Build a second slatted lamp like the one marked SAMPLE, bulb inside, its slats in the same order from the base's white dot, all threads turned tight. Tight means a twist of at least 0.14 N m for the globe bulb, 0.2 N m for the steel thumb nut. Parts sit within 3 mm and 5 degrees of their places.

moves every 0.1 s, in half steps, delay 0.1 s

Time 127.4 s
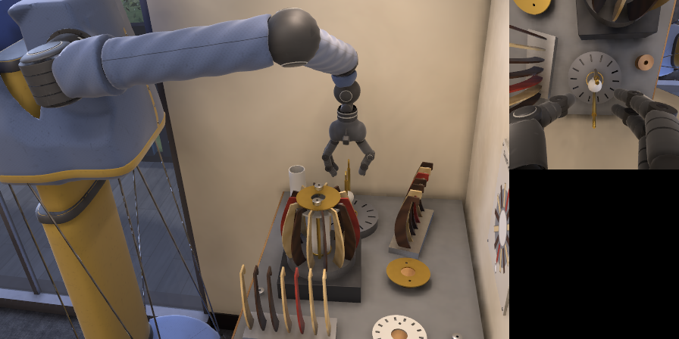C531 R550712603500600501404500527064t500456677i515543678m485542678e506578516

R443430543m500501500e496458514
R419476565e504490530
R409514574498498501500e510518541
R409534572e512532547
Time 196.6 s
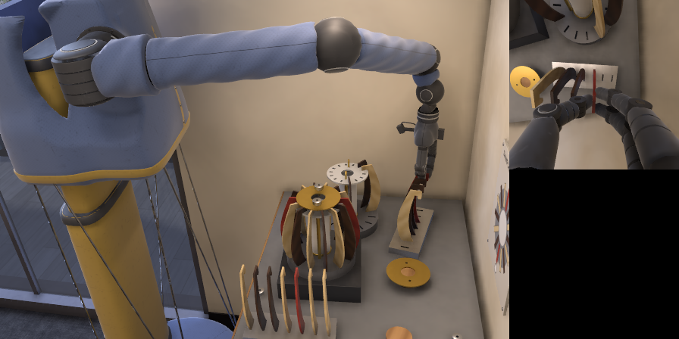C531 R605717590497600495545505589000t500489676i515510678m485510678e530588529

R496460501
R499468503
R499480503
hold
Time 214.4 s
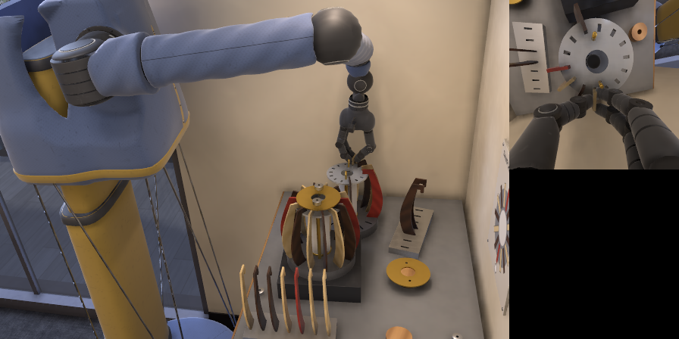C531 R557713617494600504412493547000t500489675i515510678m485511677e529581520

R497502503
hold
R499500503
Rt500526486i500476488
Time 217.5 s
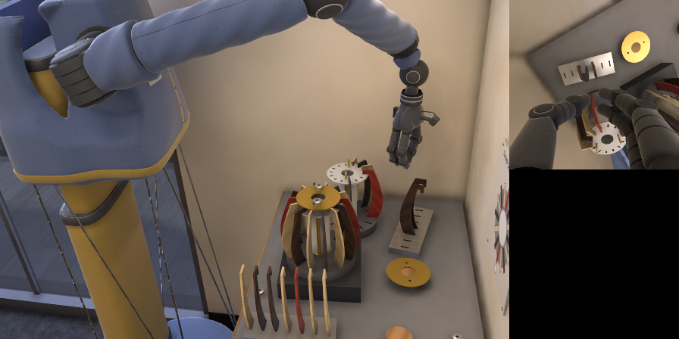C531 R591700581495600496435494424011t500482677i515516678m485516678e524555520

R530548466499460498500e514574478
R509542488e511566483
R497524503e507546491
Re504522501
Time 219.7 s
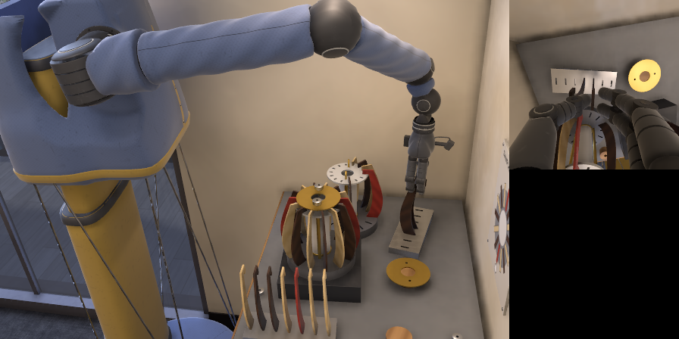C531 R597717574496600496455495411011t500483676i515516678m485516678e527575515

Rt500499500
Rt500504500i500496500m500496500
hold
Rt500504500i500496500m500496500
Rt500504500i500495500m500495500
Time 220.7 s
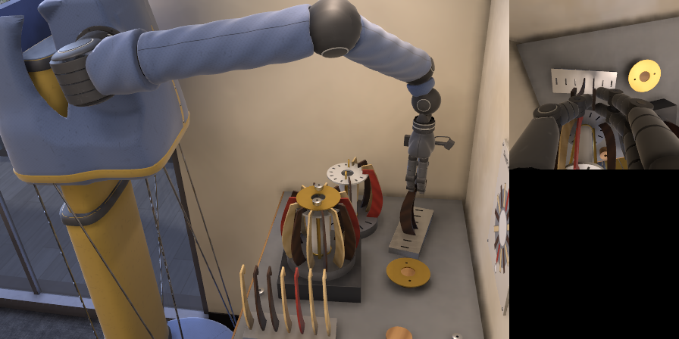C531 R597717574496600496455495411001t500487677i515511678m485511678e527575515

hold
R499488503m500478489
R500472506i500478489
R500464506
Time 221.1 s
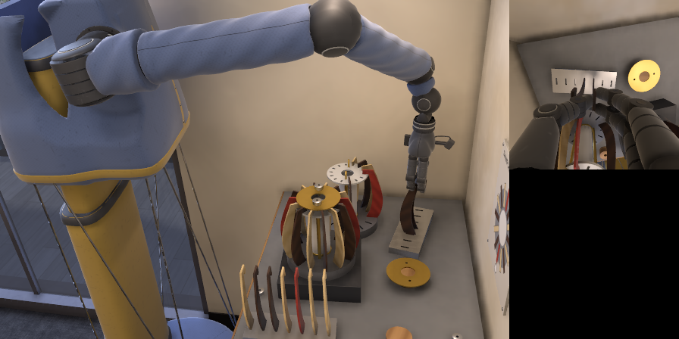C531 R597716574496600496455495411000t500489676i515510677m485510677e527574515

R499464504
R497474503
R497486503
hold
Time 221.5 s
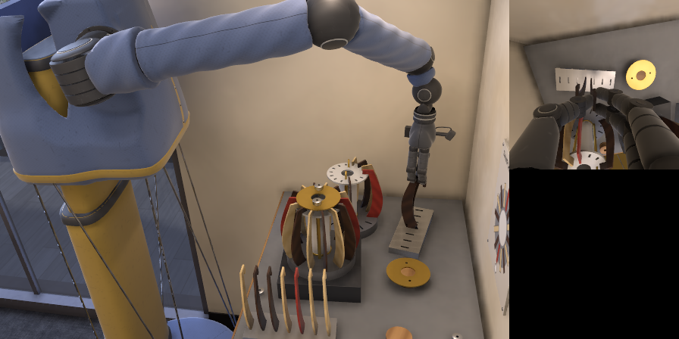C531 R597710575497600496455495411000t500489675i515510677m485510677e527570515

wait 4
R497496503
hold
hold
hold
R497474503
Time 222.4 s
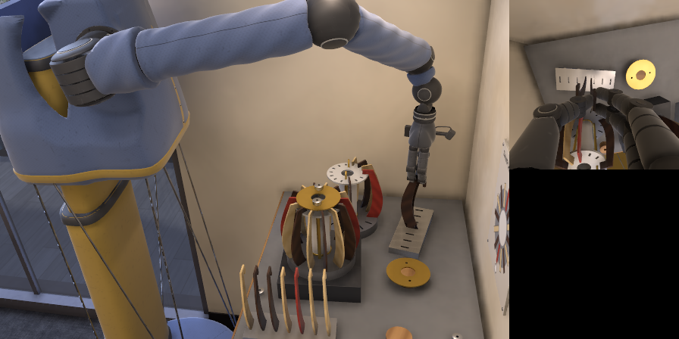C531 R597710575496600496455495411000t500489675i515510677m485510677e527570515

R497446503
R498412501
R496392501
R497374503e480424505
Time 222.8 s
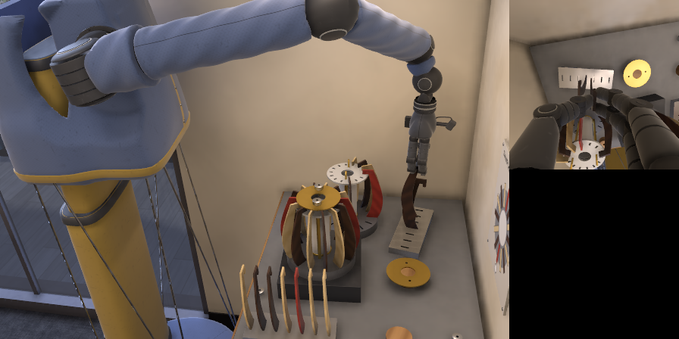C531 R597700575497600496455495411000t500489675i515510677m485510677e525563513

R493370509498504501500
R478376521499514503500
R459388540502528506500
R437416561503544508500
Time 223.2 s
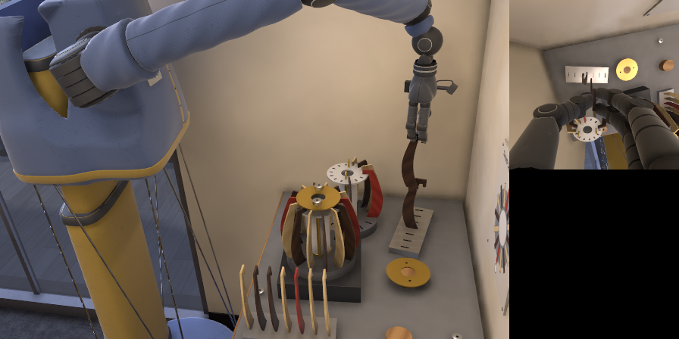C531 R595673577497600496451495413000t500489675i515510677m485510677e520546512

R418446575503556508500
R408474583505562507500
R404488589505566509500
R404496589507566508500e512540485
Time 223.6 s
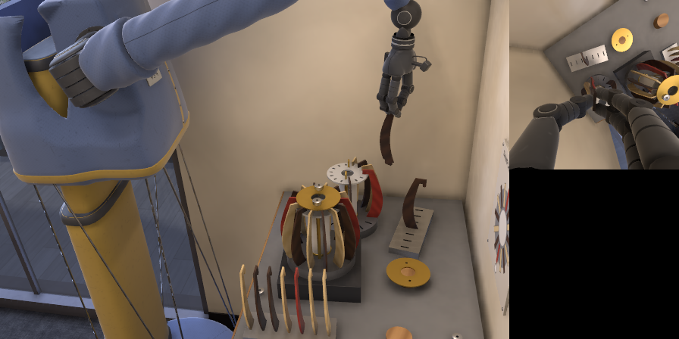C531 R579660591493600501422495438000t500489675i515510677m485510677e518543509

R404498589507566508500e510536486
R408496583508564506500e502510495
R415496579508558504500e503510497
R437496561505542502500e506518498
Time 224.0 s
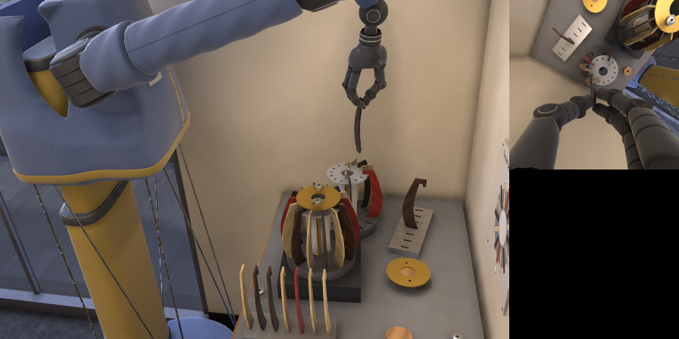C531 R560659609492599510402494481000t500489675i515510677m485510677e519547506

R456500539505528502500e507524495
R478500521503514503500
hold
hold
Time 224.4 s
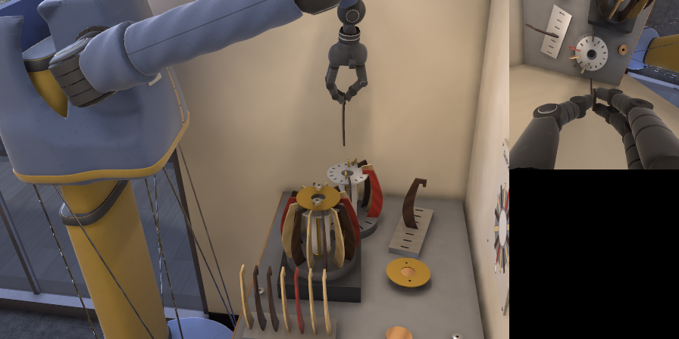C531 R550659618494599514400493503000t500489675i515510677m485510677e520550506

hold
hold
hold
R498500505t500526485
hold
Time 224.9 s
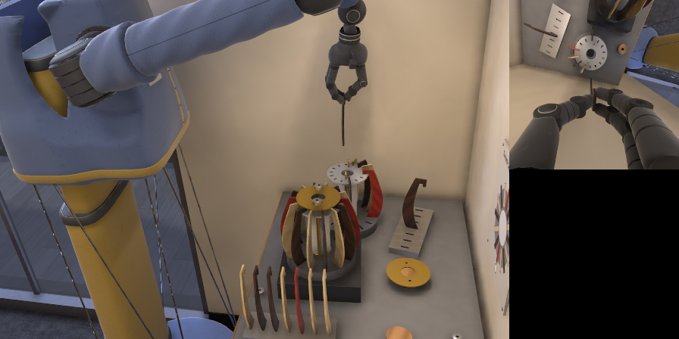C531 R550659618493599515400492503000t500489675i515510677m485510677e520550506

hold
hold
R497516503
R499536504
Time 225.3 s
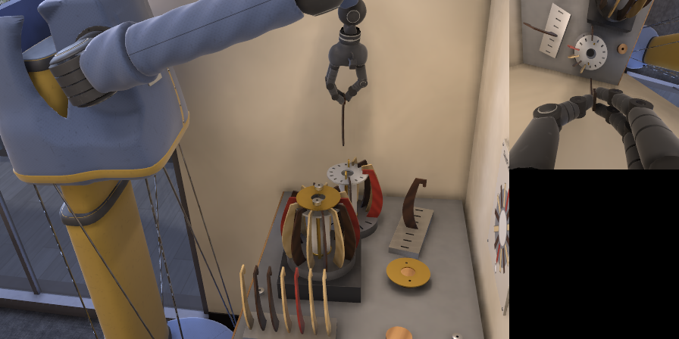C531 R550659619493599515400492503000t500489675i515510677m485510677e520550506

R500558506
R500570506501498497500
R499578504
R499578503499500498500e513548508
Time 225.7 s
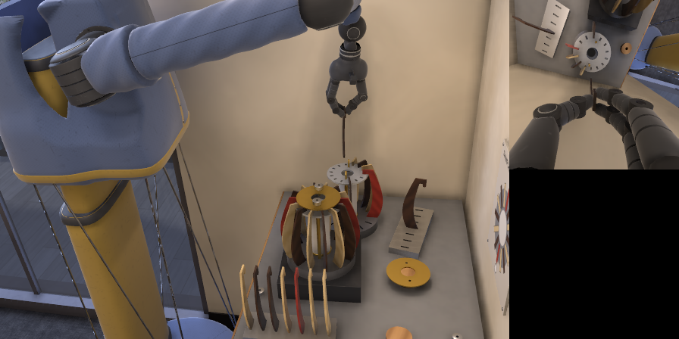C531 R550673619493599515400493502000t500489675i515510677m485510677e522558507

R497572503496502499500e513540519
R497566503494500500500e513534530
R496564506492500501500
R498562505489500500500
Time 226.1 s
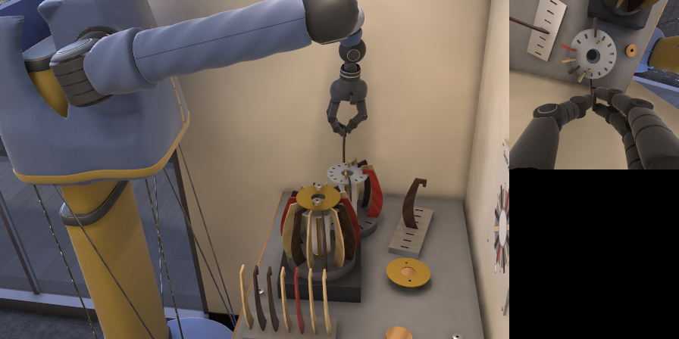C531 R550689619493599512400492503000t500489675i515510677m485510677e525566511

R499562503489500500500
R497562503491500499500
R499554503493500498500
R497544503495500498500
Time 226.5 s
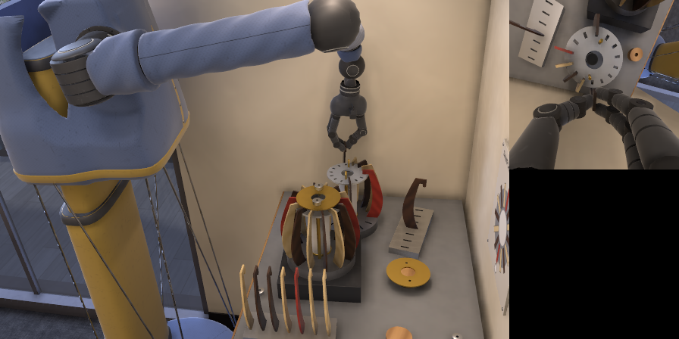C531 R550703619492600505400492503000t500489675i515510677m485510677e528573519

R497534503497500499500
R499526503
R499514503
hold
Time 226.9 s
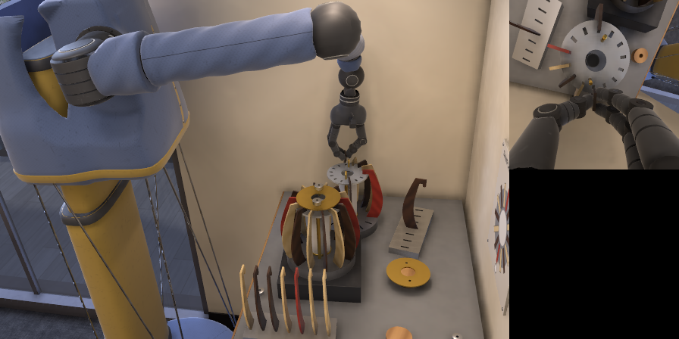C531 R550710619493600503400493503000t500489675i515510677m485510677e529579522

hold
hold
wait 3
R500498500
hold
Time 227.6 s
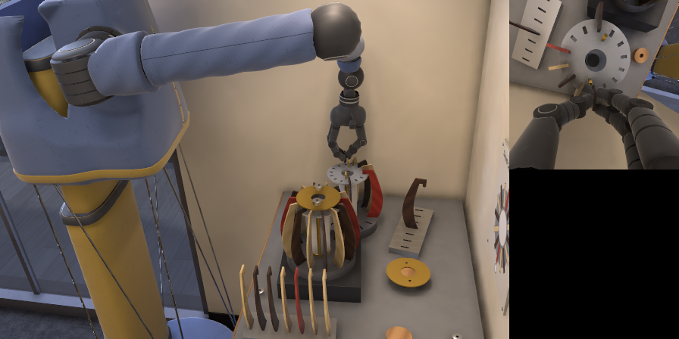C531 R550710620493600503400493503000t500489675i515510677m485510677e529579522

hold
R497498503t500526486m500477488
hold
R496500501
R496504499
R497508499
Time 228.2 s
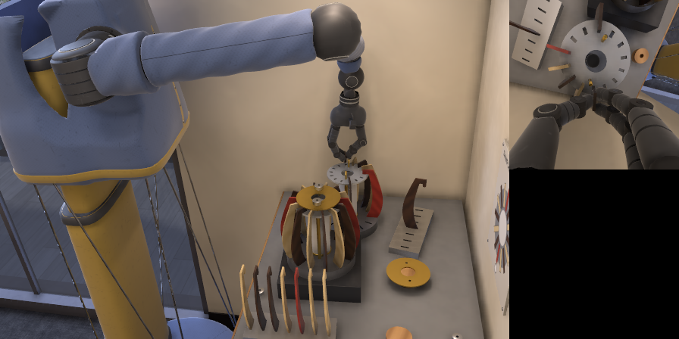C531 R550710619493600503400493503000t500489675i515510677m485510677e529579522

R498508501
R499508503
R499506504
hold
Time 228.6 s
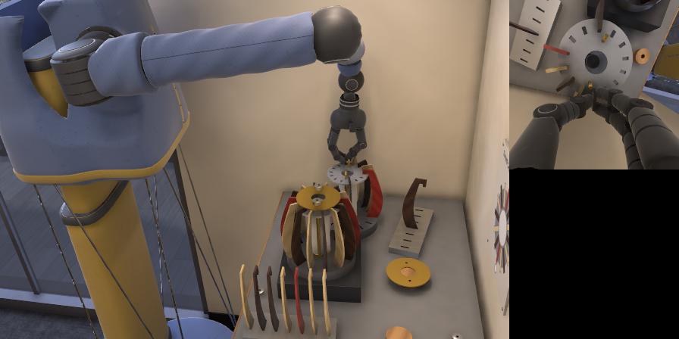C531 R550713619493600503400493503000t500489675i515510677m485510677e529581521

R499500503
R497502503
hold
hold
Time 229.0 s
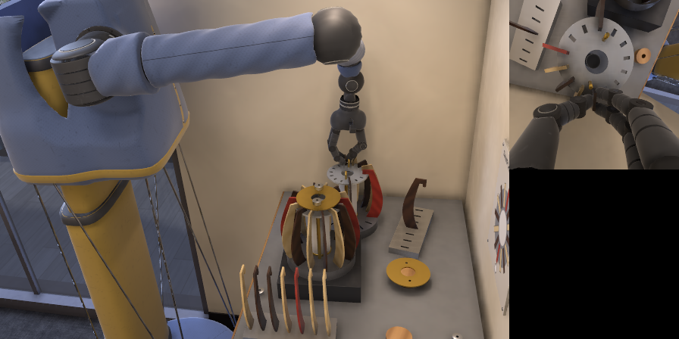C531 R550713619493600503400493503000t500489675i515510677m485510677e529581522

R498498501
hold
R499498503t500520490i500483492m500482492
Rt500507497i500494498m500494498
Rt500499500i500501500m500501500
Rt500498500i500502500m500502500
Rt500497500i500503500m500503500
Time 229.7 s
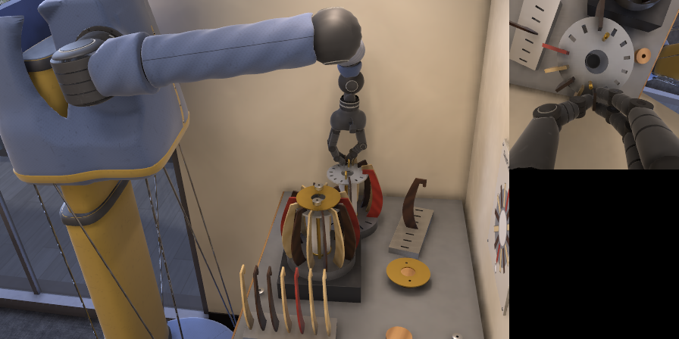C531 R550713619493600503400493503001t500488676i515511678m485511678e529581522

Rt500497500
Ri500502500
hold
Rt500497500
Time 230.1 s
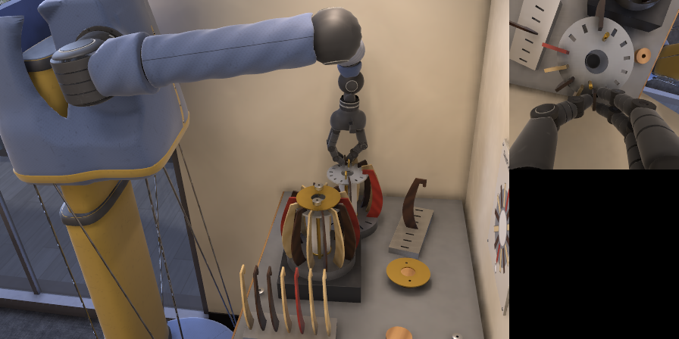C531 R550713619493600503400493503006t500486675i515514678m485514678e529582522

R499496503
R499494503
R498486501e499486503
R498478501t500498501e499486503
R499464503t500499501m500501500e498482501
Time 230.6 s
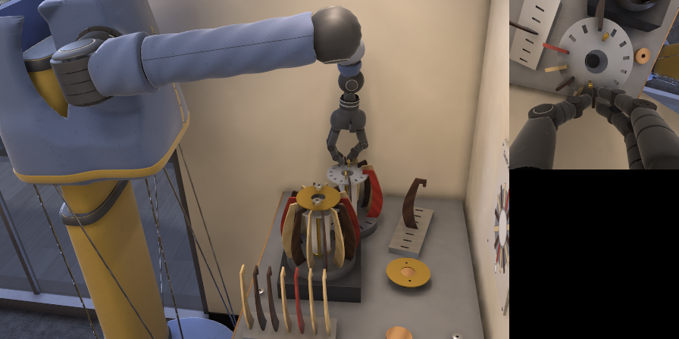C531 R550712619493600503400493503008t500484675i515515678m485514678e529580522

R497456503i500501500m500502500e497476497
R497452503
R498456501
R498474501t500499500i500501500m500501500
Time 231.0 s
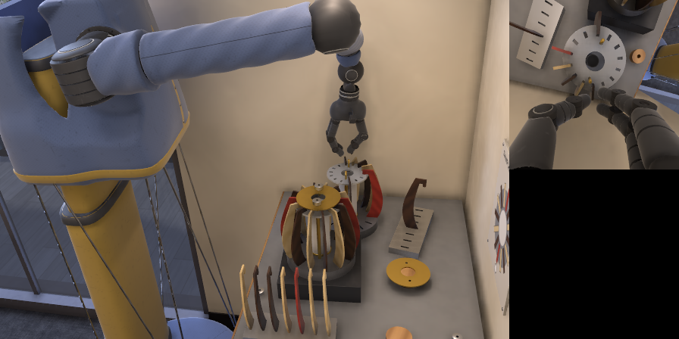C531 R550704619493600503400493503010t500483676i515515678m485516678e528574521

R499490503
hold
hold
B499500500
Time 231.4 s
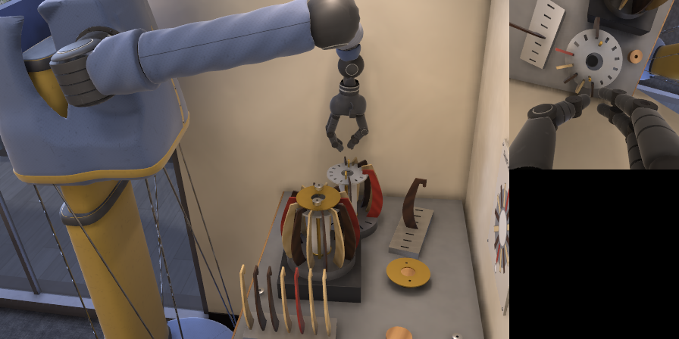C531 R550701619493600503400493503012t500482676i515516678m485516678e528572520

B491501500
B476502500
B462503500
B454504500
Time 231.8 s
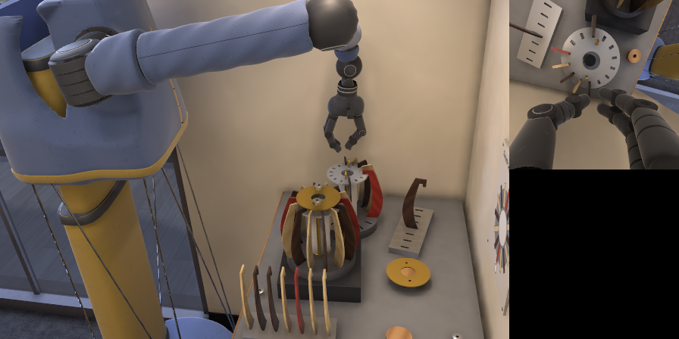C531 R547702620492600503400492503012t500482676i515516678m485516678e523572521

B454505500
B461504500
B475502500
hold
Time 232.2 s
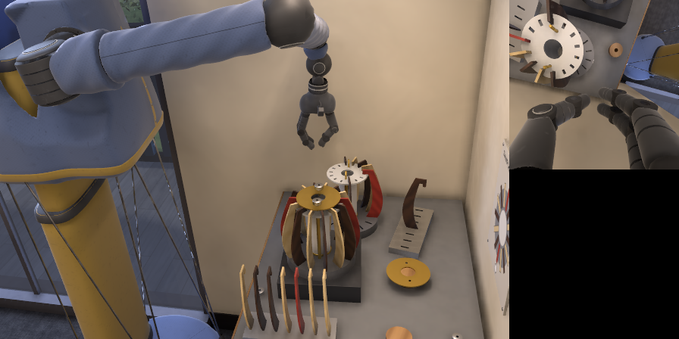C531 R526700625494600503400494503012t500482676i515516678m485516678e505572526

hold
hold
hold
hold
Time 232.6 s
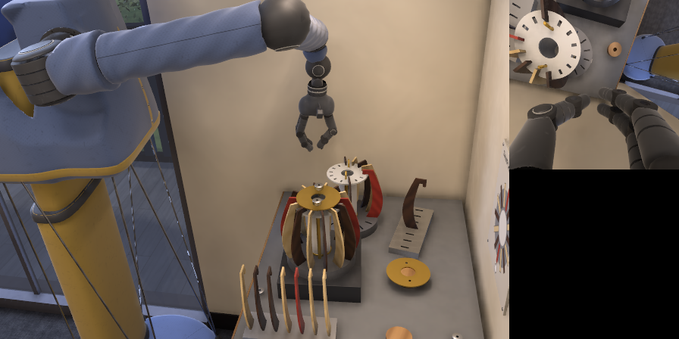C531 R527702625492600503400492503012t500482676i515516678m485516678e503573527

hold
hold
hold
hold
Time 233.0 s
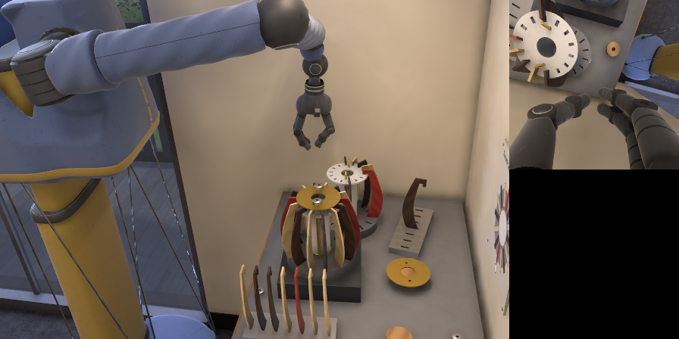C531 R525700626493600503400493503012t500482676i515516678m485516678e503572527

hold
R496474501
R492450494
R476448457499502498500
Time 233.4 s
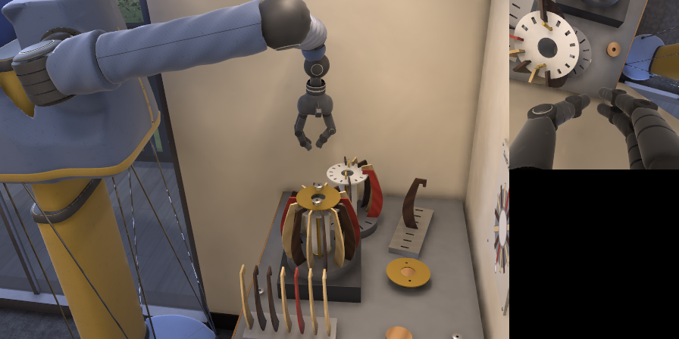C531 R526699625493600503400493503012t500482676i515516678m485516678e503571526

R460464417499504498500
R451478392499504498500e474482390
R447492385499504498500e469486388
R444498384499504498500e463490390
